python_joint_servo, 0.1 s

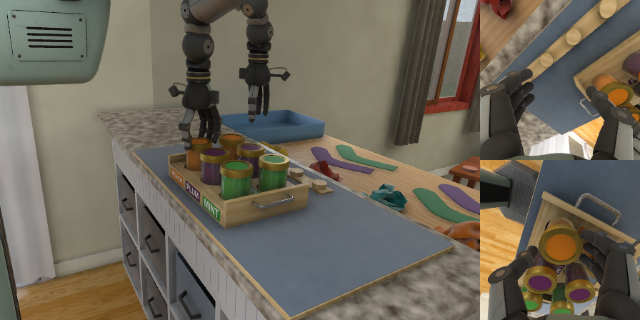R joints 96 -4 -107 101 -72 3 166, 395 84 126, 1 -1 -100, 88 47 0, 74, tips 0 -46 144, 23 41 146, 0 47 147, -23 40 146. L joints 112 14 -136 80 -53 28 -159, 620 149 164, 0 -1 -100, -72 -70 1, 86, tips 0 53 145, 23 -51 146, 0 -51 147, -23 -51 146. Torso joints 840. Camera -21 -736 399, 52 78 -34, 84 -54 4
right.servo_j([1.684, -0.063, -1.861, 1.758, -1.265, 0.048, 2.899])
right.gripper.move(0.074)
right.move_thumb(0.000, -0.046, 0.144)
right.move_index(0.023, 0.041, 0.146)
right.move_middle(0.000, 0.047, 0.147)
right.move_ring(-0.023, 0.040, 0.146)
left.servo_j([1.963, 0.244, -2.377, 1.403, -0.919, 0.485, -2.775])
left.gripper.move(0.086)
left.move_thumb(0.000, 0.053, 0.145)
left.move_index(0.023, -0.051, 0.146)
left.move_middle(0.000, -0.051, 0.147)
left.move_ring(-0.023, -0.051, 0.146)
torso.move(0.840)

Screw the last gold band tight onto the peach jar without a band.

right.servo_j([1.763, -0.042, -1.853, 1.810, -1.252, 0.112, 2.921])
right.gripper.move(0.090)
right.move_thumb(0.000, -0.054, 0.144)
right.move_index(0.023, 0.055, 0.146)
right.move_middle(0.000, 0.054, 0.146)
right.move_ring(-0.023, 0.051, 0.146)
left.servo_j([1.966, 0.244, -2.377, 1.404, -0.921, 0.488, -2.775])
left.gripper.move(0.087)
left.move_thumb(0.000, 0.054, 0.144)
torso.move(0.839)
